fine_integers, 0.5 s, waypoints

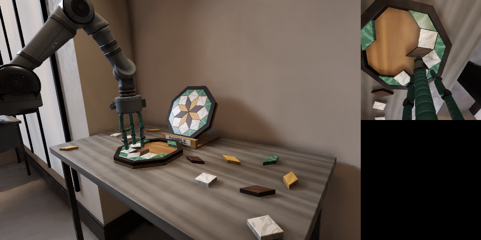R 508 -136 60, 2 0 -100, -52 -85 -1, 56. Base. Camera 76 -834 317, 70 68 -21, 69 -72 -6
50847,-13587,5955,-30226,8533,-248,5629,0,0,0

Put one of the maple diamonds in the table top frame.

43760,4272,6799,-29808,9735,-72,5628,-1,2,0
